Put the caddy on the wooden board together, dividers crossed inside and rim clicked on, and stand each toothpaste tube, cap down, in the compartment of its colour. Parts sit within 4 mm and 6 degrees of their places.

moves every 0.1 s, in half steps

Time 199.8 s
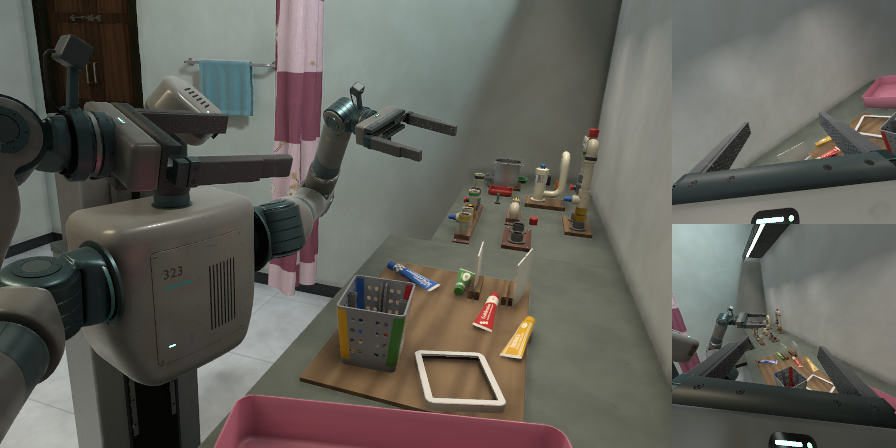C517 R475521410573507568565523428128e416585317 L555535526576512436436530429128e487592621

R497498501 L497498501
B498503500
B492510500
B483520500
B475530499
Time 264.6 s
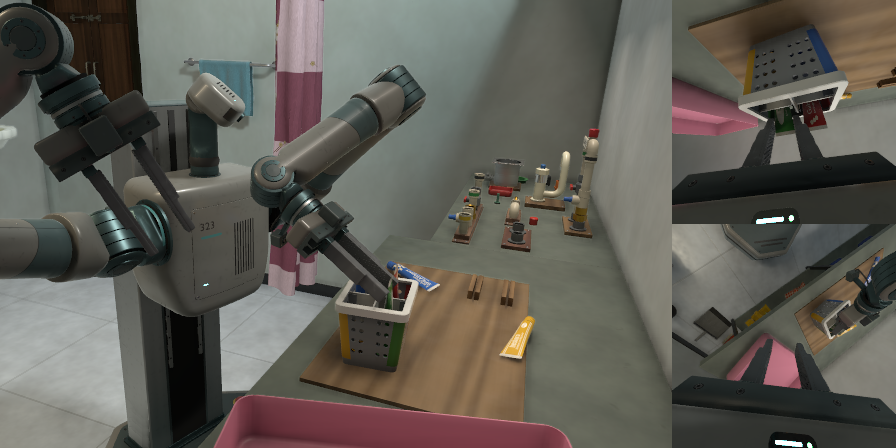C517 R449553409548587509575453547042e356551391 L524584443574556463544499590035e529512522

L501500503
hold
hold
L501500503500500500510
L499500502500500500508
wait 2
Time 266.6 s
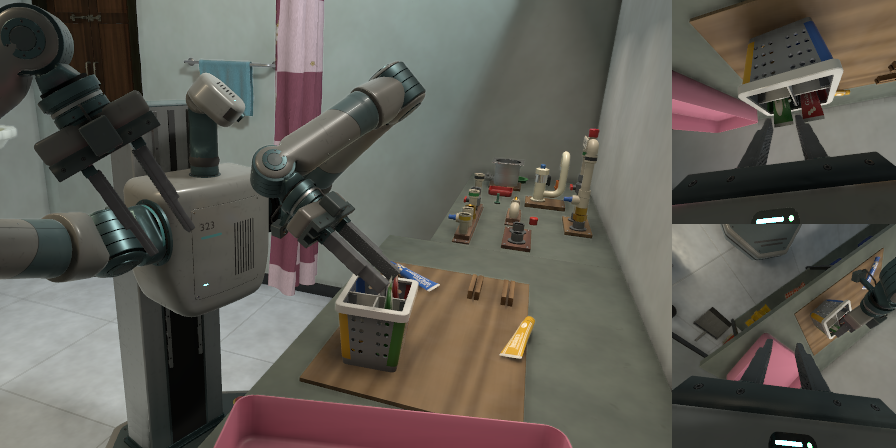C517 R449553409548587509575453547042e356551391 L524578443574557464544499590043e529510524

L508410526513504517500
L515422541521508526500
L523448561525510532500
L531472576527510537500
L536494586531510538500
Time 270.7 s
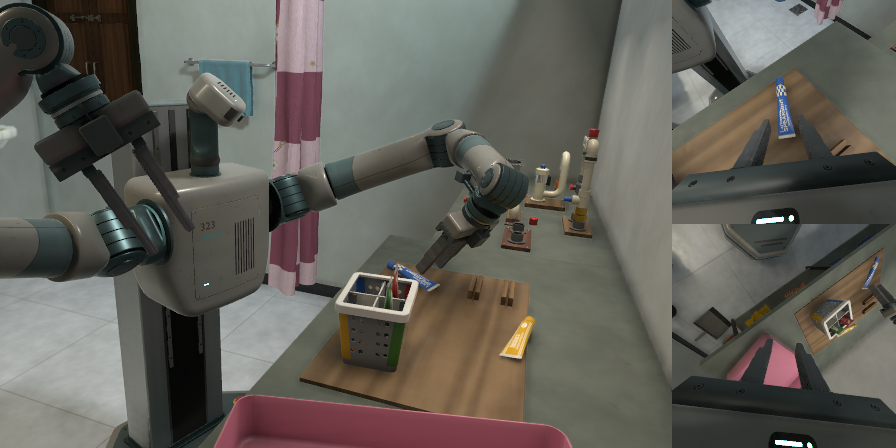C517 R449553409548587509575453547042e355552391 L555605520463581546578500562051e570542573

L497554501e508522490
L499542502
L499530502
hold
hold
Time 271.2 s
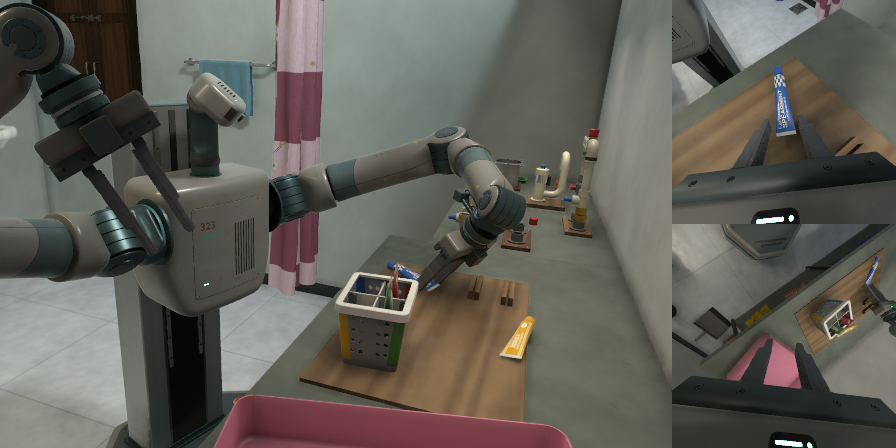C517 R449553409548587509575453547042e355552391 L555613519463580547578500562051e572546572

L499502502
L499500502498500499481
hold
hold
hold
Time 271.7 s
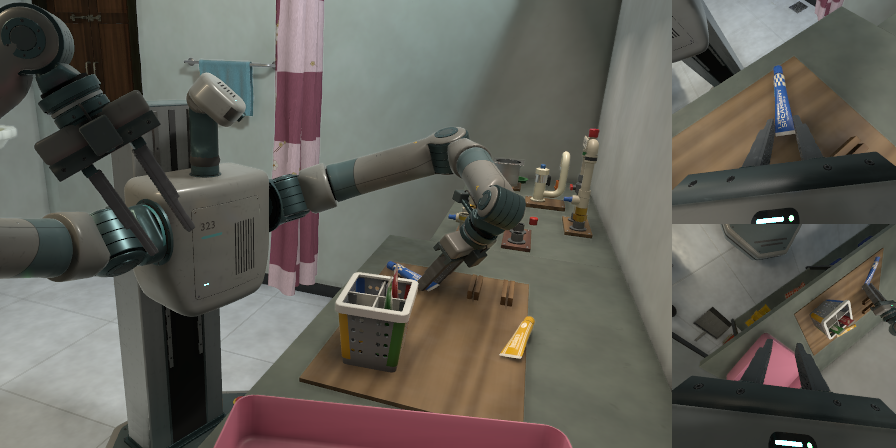C517 R449553409548587509575453547042e355552391 L555614519463581546578500562035e572546572

hold
L499500502500500500496
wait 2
L499486502498500499500
L500472500497500497500
L499446497491498489500
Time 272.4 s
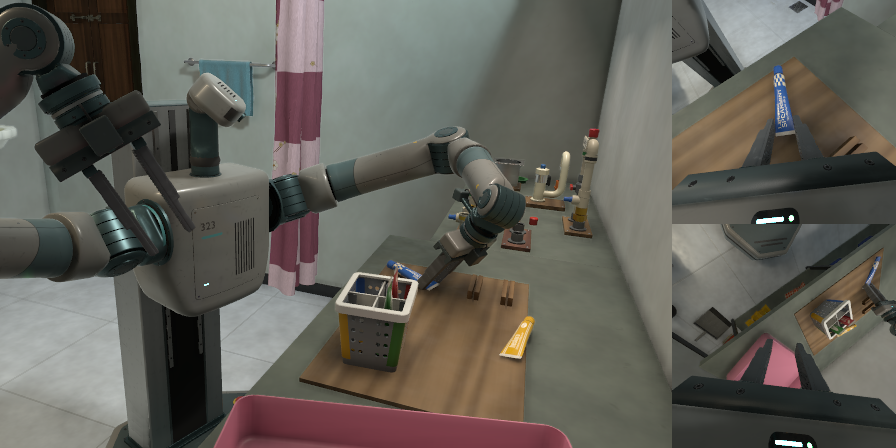C517 R449553409548587509575453547042e355552391 L555612519463581546578500562034e571545573

L496426492485496482500e479448523
L493414485479492474500
L490408475474492470500
L484410467472490465500
L480414461470490464500e464430525
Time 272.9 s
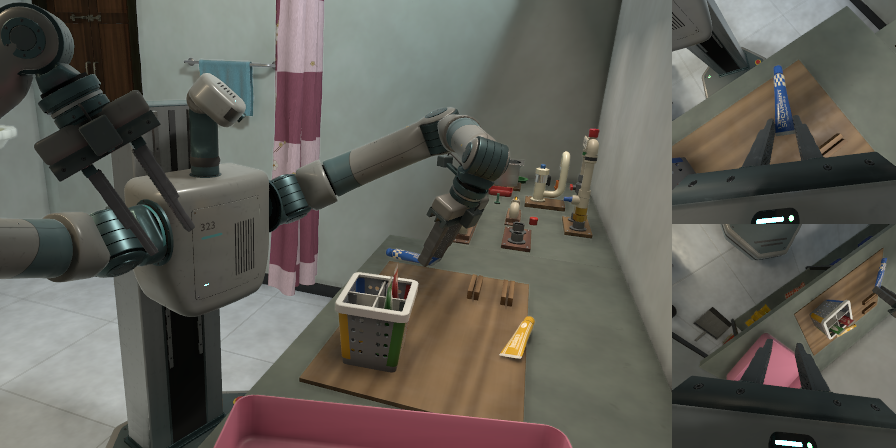C517 R449553409548587509575453547042e355552391 L554596515477592532575495566034e566534579

L473418455470490464500
L469420449470490464500
L467424444470490464500
L462426438468490464500
L460430438468490464500e449434493
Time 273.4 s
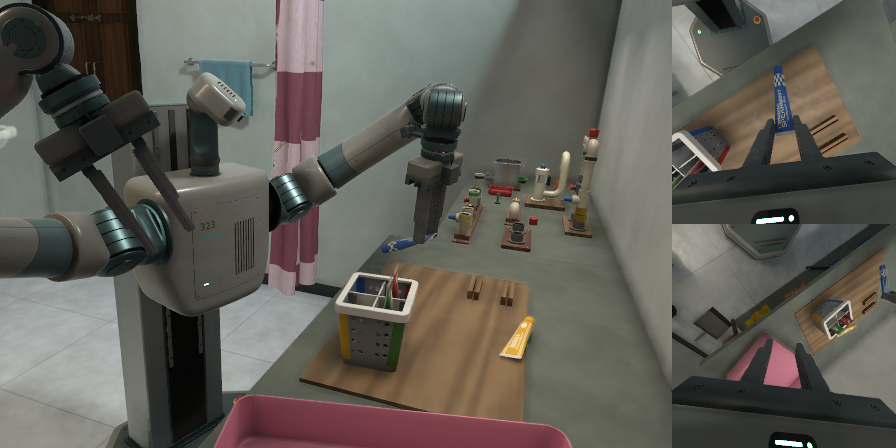C517 R449553409548587509575453547042e355552391 L548581505501599512568491573034e558520581

L457432436468490464500e446432490
L455436434468490464500e443432482
L454438431468490464500e440434477
L454440431468490464500
L452442430468490464500
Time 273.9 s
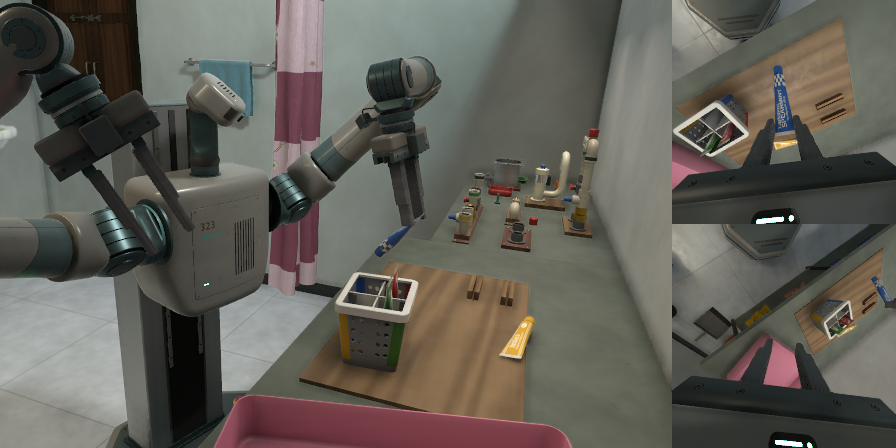C517 R449553409548587509575453547042e356552391 L539568491526596491560491579034e546506578

L450444430469490462500
L451446428469490462500
L447448427469492462500e415438452
L447450427468492464500e408440447
L445454428468492464500
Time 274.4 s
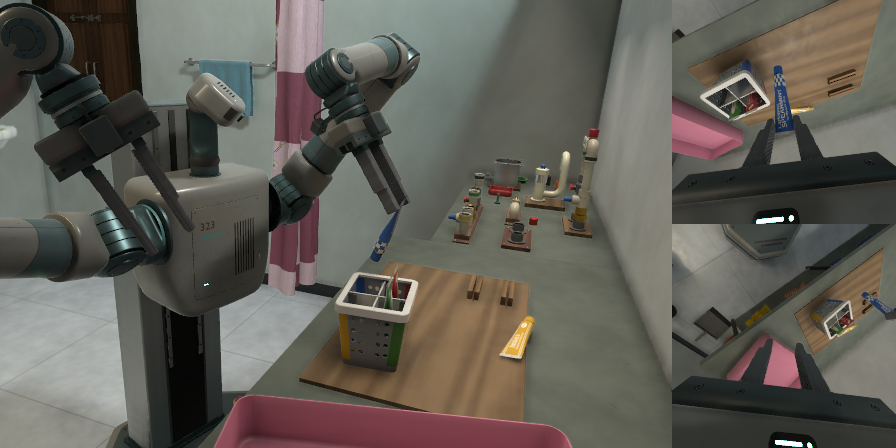C517 R449553409548587509575453547042e356552391 L529557476552582475552493585034e531494569

L445458428470492464500e416460431
L446468430470490464500e427476417
L449480434471492467500
L460496446476494472500
L471506462482496479500
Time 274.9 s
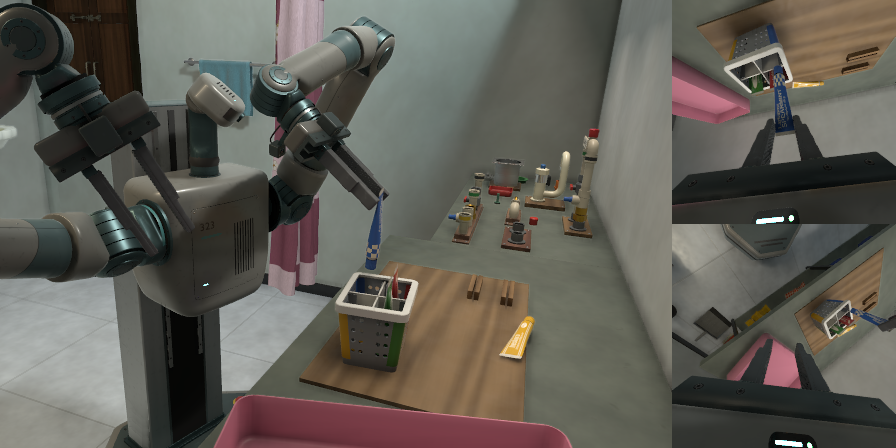C517 R449553409548587509575453547042e356552391 L519552461571561465546499589034e515487554

L483510481
hold
hold
hold
hold
L499506504
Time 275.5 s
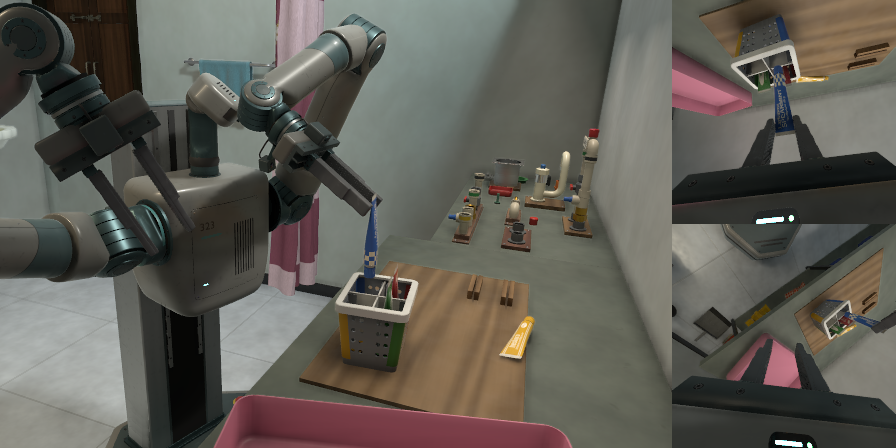C517 R449553409548587509575453547042e356551391 L517553459574555463545500589034e511487550

L501516504
L501538504498498499500
L501558504
L501576503
L501586503e502516452
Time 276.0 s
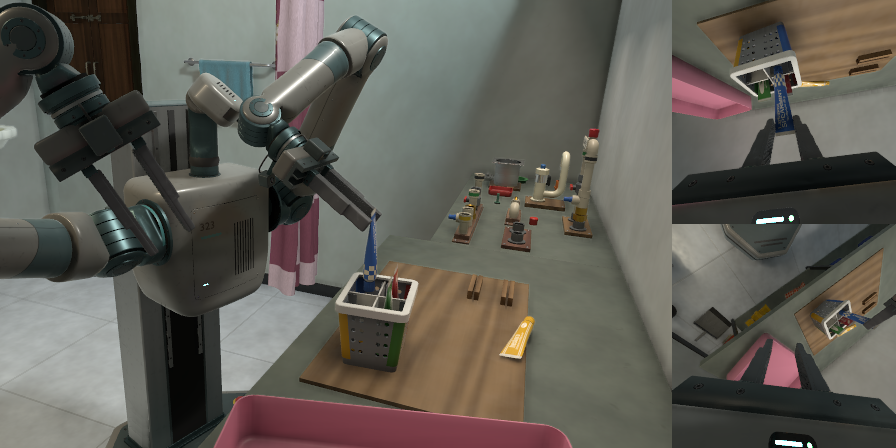C517 R449553409548587509575453547042e356551391 L517562459575555463544501590034e511488546

L501588503
L499586504
L499574504
L499560504
L499546504
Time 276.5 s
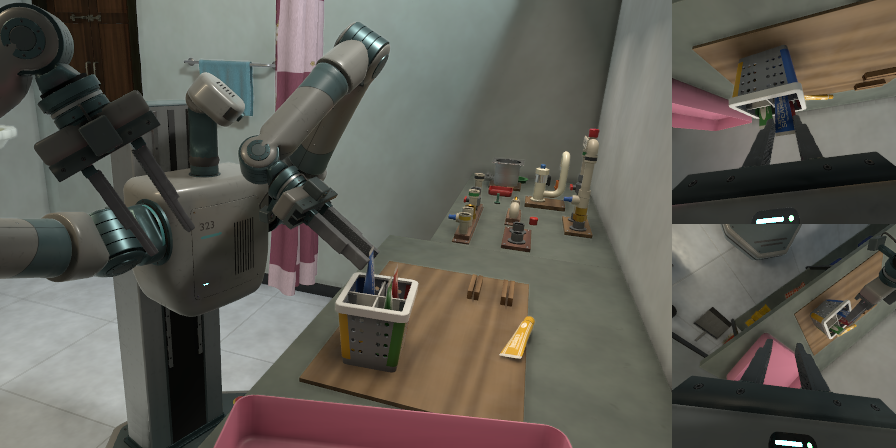C517 R449553409548587509575453547042e356551391 L517578459575555463544501590034e512492537

L499536504
L499528504
L499520502
hold
hold
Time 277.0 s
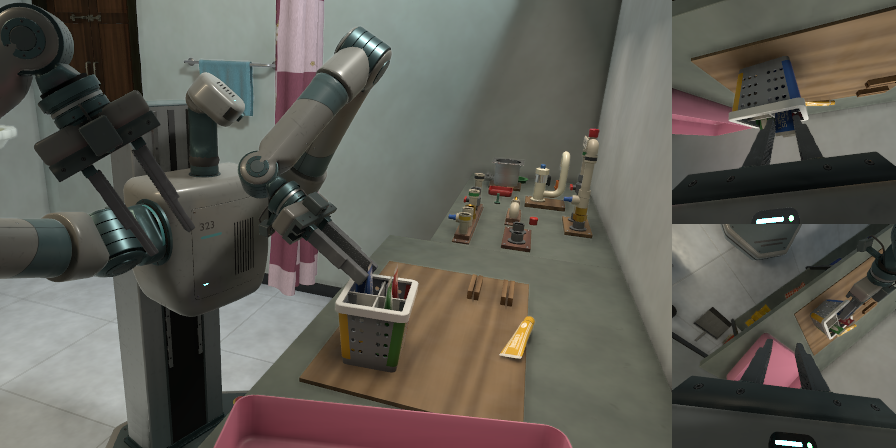C517 R449553409548587509575453547042e356551391 L517584459575555463544501590034e512494533

L501502504
hold
hold
L499498502500500500500
hold
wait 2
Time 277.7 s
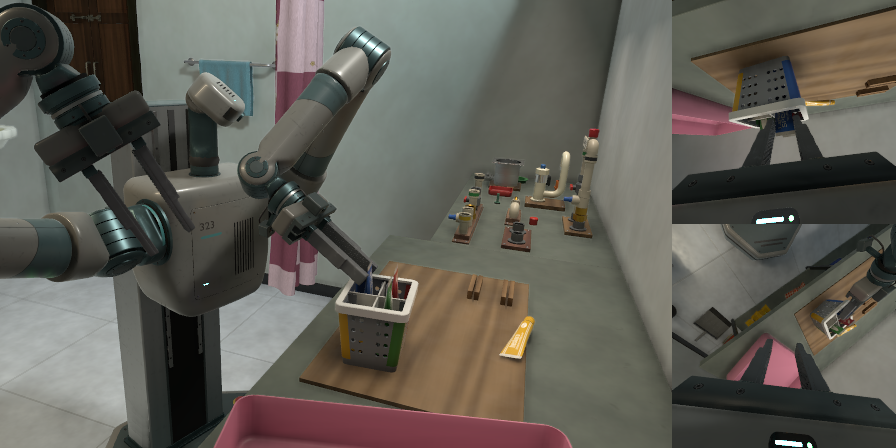C517 R449553409548587509575453547042e356551391 L517584459575555463544501590034e512494532

hold
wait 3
L499498504500500500510
L499498504500500500508
hold
L501498503
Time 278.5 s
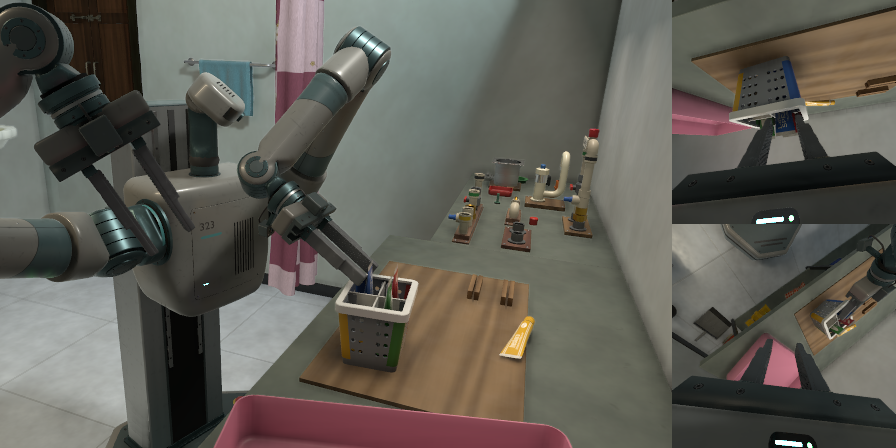C517 R449553409548587509575453547042e356551391 L516584459575555463544501590042e512494532

hold
hold
hold
hold
R514500507504502501500 L499486502
R533504514508506503509 L501470504
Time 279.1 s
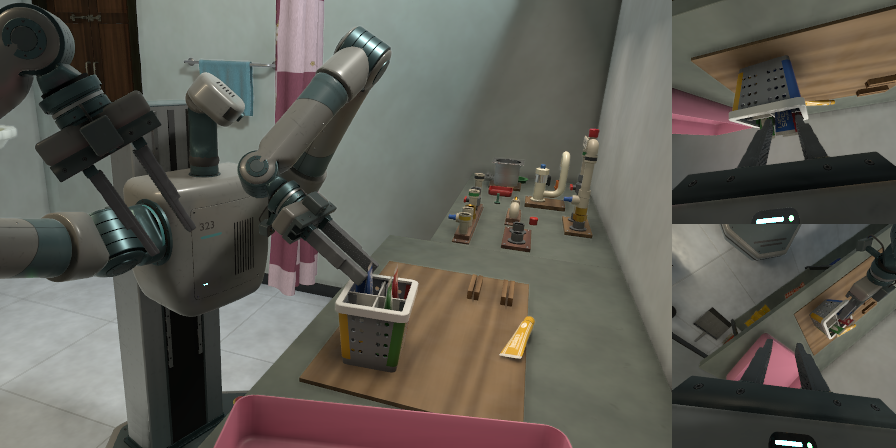C517 R450553409548587510576453546042e356551391 L517583459575555463544500590042e512494533

R566508523513512506500 L506438508
R594512533518516508500 L512412515
R617516541521520512500 L522394529e515470590
R628520545523522512500e603458489 L535396546e525474606
R634524547525522513500e611458492 L551410566e538482617
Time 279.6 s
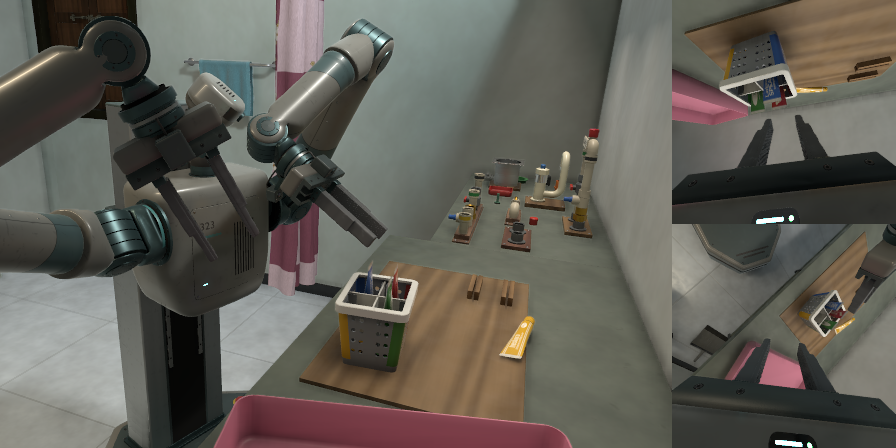C517 R470556416543589516584454530051e371545388 L521566463575555463544501590042e515489547

R636524547526522511500e614462495 L567430582e552494624
R638524548526524511500e617468498 L578452597e580516623
R639526546526524511500e622474502 L585464604e597536623
R639526546526524511500e623480507 L587472609e595548628
R639526546526524511500 L589474609e580550636
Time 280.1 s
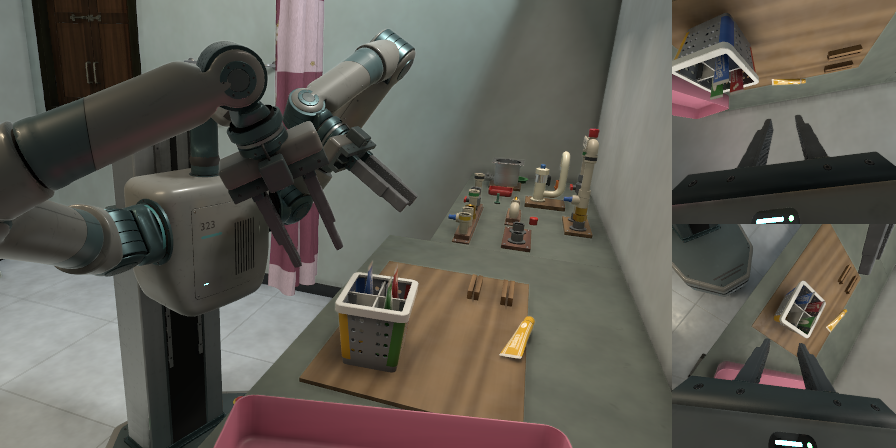C517 R498562425538589526591459508051e395537388 L537556482575555462544501590042e530493572

R636526547526524511500 L589474609e570556641
R636528547526524511500 L587474611e576574634
R636530547524522510500 L584476605e572584629
R637532545524522510500 L580480598e558582620
R637532545526524511500 L564484579
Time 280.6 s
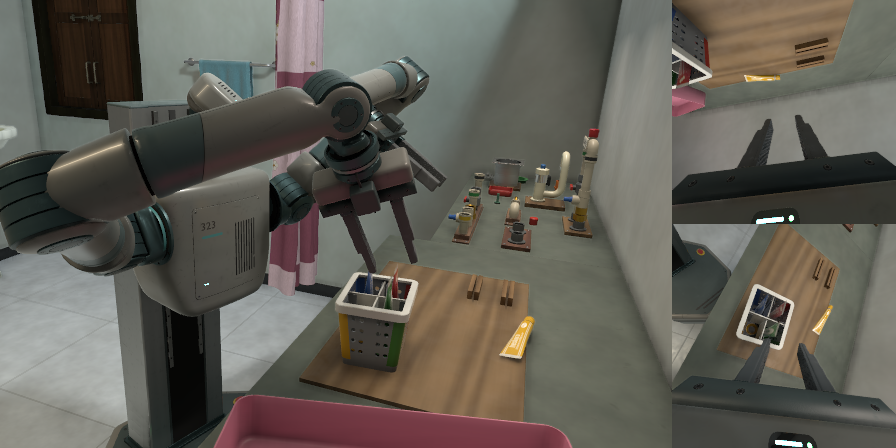C517 R526568434535587535594468486051e421536392 L554552503575555462544501590042e544507600

R633534544526524511500 L544486557
R633536544526524511500 L522490533
R632540541526524511500
R633544544526524511500 L502496505
R631546543526524511500
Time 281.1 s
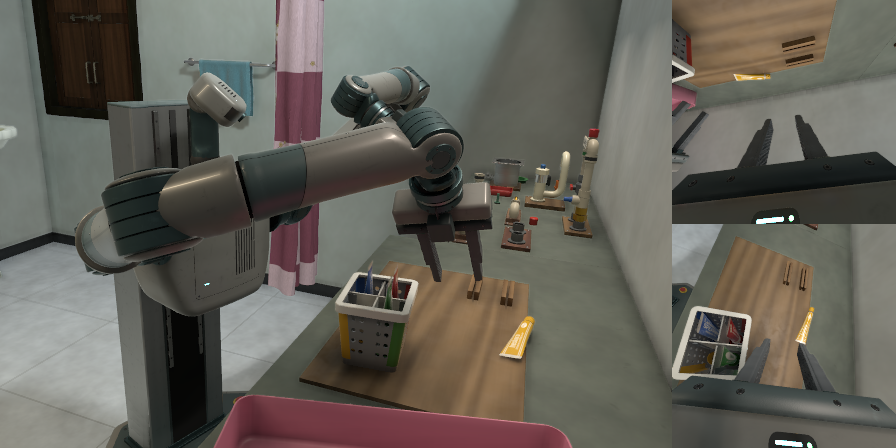C517 R553576443534582545592481466051e446541401 L559551509575555463544501590042e546513609

R629552543524524510500e616544563
R623558541524524510500e612550567
R614570537524524510500e600556565
R599578532524522510500
R572578523521518507500
